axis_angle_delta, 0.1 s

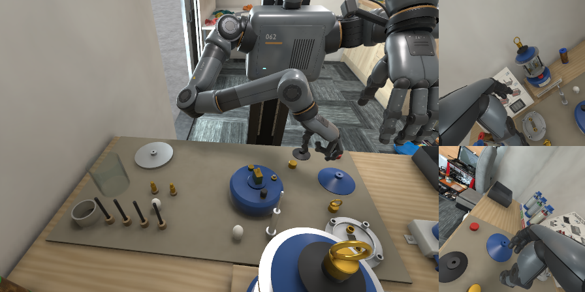R 454 72 116, 2 2 -100, 35 94 3, 48, tips 17 14 124, 26 79 125, 6 79 125, -13 40 66. L 601 80 339, 0 0 -100, -100 0 0, 96, tips 17 13 122, 29 -106 123, 6 -107 125, -18 -107 121. Base. Camera 952 -176 562, -75 -7 -66, -8 100 -2

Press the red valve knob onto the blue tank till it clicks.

right position: -3.3 3.9 -1.6; rotation: -0.31 0.05 0.95 1.6; gripper: 4.8; thumb: 0.0 0.0 0.0; index: 0.0 0.0 0.0; middle: 0.0 0.0 0.0; ring: 0.0 0.0 0.0
left position: 0.0 0.0 0.0
base: 0.0 0.0 0.0
